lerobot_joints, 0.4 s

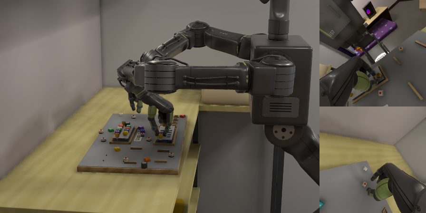R joints 100 40 -108 105 62 -94 119, 517 -232 57, 0 1 -100, 62 -79 -1, 13, tips 15 27 124, 15 66 125, 6 43 74, -10 40 66, -21 39 60. L joints 92 16 -99 82 127 -97 -114, 386 43 53, 0 -1 -100, 100 0 0, 1, tips 15 -35 124, 16 -58 126, 7 -45 65, -10 -42 58, -22 -41 52. Torso joints 342. Base. Camera 174 1693 581, 13 -96 -26, -99 -13 0
{"right_j1.pos": 100.4, "right_j2.pos": 39.6, "right_j3.pos": -108.3, "right_j4.pos": 105.1, "right_j5.pos": 62.0, "right_j6.pos": -93.5, "right_j7.pos": 118.5, "right_grip.pos": 13, "right_thumb_x.pos": 15.0, "right_thumb_y.pos": 27.3, "right_thumb_z.pos": 124.3, "right_index_x.pos": 15.1, "right_index_y.pos": 66.2, "right_index_z.pos": 125.5, "right_middle_x.pos": 6.3, "right_middle_y.pos": 43.5, "right_middle_z.pos": 74.1, "right_ring_x.pos": -9.7, "right_ring_y.pos": 40.4, "right_ring_z.pos": 66.2, "right_little_x.pos": -21.5, "right_little_y.pos": 39.0, "right_little_z.pos": 59.8, "left_j1.pos": 92.4, "left_j2.pos": 15.9, "left_j3.pos": -99.0, "left_j4.pos": 82.0, "left_j5.pos": 127.2, "left_j6.pos": -97.2, "left_j7.pos": -114.5, "left_grip.pos": 1, "left_thumb_x.pos": 15.2, "left_thumb_y.pos": -35.1, "left_thumb_z.pos": 124.1, "left_index_x.pos": 15.8, "left_index_y.pos": -58.0, "left_index_z.pos": 125.7, "left_middle_x.pos": 6.6, "left_middle_y.pos": -44.9, "left_middle_z.pos": 64.7, "left_ring_x.pos": -10.1, "left_ring_y.pos": -42.0, "left_ring_z.pos": 57.7, "left_little_x.pos": -21.8, "left_little_y.pos": -41.5, "left_little_z.pos": 52.1, "t1.pos": 341.7, "forward.pos": 0.0, "left.pos": 0.0, "turn_left.pos": 0.0}

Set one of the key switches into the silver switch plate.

{"right_j1.pos": 100.4, "right_j2.pos": 39.6, "right_j3.pos": -108.3, "right_j4.pos": 105.1, "right_j5.pos": 62.0, "right_j6.pos": -93.5, "right_j7.pos": 118.5, "right_grip.pos": 13, "right_thumb_x.pos": 15.1, "right_thumb_y.pos": 27.0, "right_thumb_z.pos": 124.3, "right_index_x.pos": 14.5, "right_index_y.pos": 66.5, "right_index_z.pos": 125.6, "right_middle_x.pos": 6.2, "right_middle_y.pos": 43.6, "right_middle_z.pos": 74.9, "right_ring_x.pos": -9.8, "right_ring_y.pos": 40.7, "right_ring_z.pos": 65.9, "right_little_x.pos": -20.5, "right_little_y.pos": 39.0, "right_little_z.pos": 59.6, "left_j1.pos": 92.1, "left_j2.pos": 15.1, "left_j3.pos": -98.9, "left_j4.pos": 80.7, "left_j5.pos": 127.0, "left_j6.pos": -97.6, "left_j7.pos": -114.9, "left_grip.pos": 0, "left_thumb_x.pos": 16.0, "left_thumb_y.pos": -42.3, "left_thumb_z.pos": 122.1, "left_index_x.pos": 16.8, "left_index_y.pos": -50.8, "left_index_z.pos": 123.2, "left_middle_x.pos": 6.6, "left_middle_y.pos": -44.9, "left_middle_z.pos": 64.5, "left_ring_x.pos": -10.5, "left_ring_y.pos": -41.5, "left_ring_z.pos": 58.4, "left_little_x.pos": -21.5, "left_little_y.pos": -41.5, "left_little_z.pos": 51.9, "t1.pos": 341.7, "forward.pos": 0.0, "left.pos": -0.1, "turn_left.pos": 0.0}
